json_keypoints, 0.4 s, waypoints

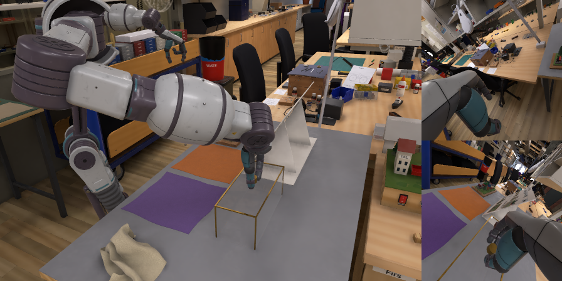R 354 -664 984, 0 0 -100, 68 73 0, 28, tips 21 33 153, 33 81 155, 9 81 154. L 522 403 1128, 0 0 -100, -100 0 0, 35, tips 21 -20 153, 21 -96 155, 9 -54 93. Base. Camera -97 -1350 1506, 38 82 -44, 90 -44 -3
{"right": {"points": [354.6, -664.3, 1104.3, 337.9, -681.4, 984.2, 370.5, -646.1, 984.3], "thumb": [21.3, 32.5, 152.9], "index": [33.4, 80.7, 154.5], "middle": [8.8, 81.3, 154.2]}, "left": {"points": [522.3, 402.7, 1247.6, 494.6, 403.1, 1127.6, 549.7, 403.2, 1127.6], "thumb": [21.3, -19.8, 152.8], "index": [21.5, -96.2, 154.6], "middle": [8.8, -54.4, 92.7]}, "base": [0.0, 0.0, 0.000]}

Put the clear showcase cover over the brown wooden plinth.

{"right": {"points": [354.6, -664.3, 1104.3, 341.8, -677.2, 984.2, 366.7, -650.3, 984.3], "thumb": [21.3, 37.4, 152.9], "index": [33.4, 72.7, 154.6], "middle": [8.8, 75.0, 154.2]}, "left": {"points": [522.2, 402.7, 1247.8, 494.5, 403.1, 1127.8, 549.6, 403.1, 1127.8], "thumb": [21.2, -19.8, 152.8], "index": [21.8, -96.2, 154.6], "middle": [8.8, -54.6, 91.9]}, "base": [-0.1, -0.1, 0.000]}
